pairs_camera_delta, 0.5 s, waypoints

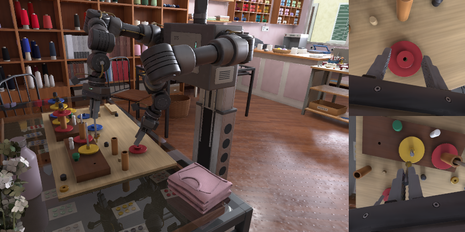R -319 -3 951, -15 97 20, -81 -24 53, 7. L -160 101 1045, -51 82 28, -7 -36 93, 56. Base. Camera 548, 4 -93 -36

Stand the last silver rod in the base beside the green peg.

R: position x=+16 y=+48 z=-77 rotation rx=-0.5 ry=-4.2 rz=-1.6 grip=-7 | L: position x=+0 y=+0 z=+0 | base forward=+0 left=+0 turn_left=+0.0
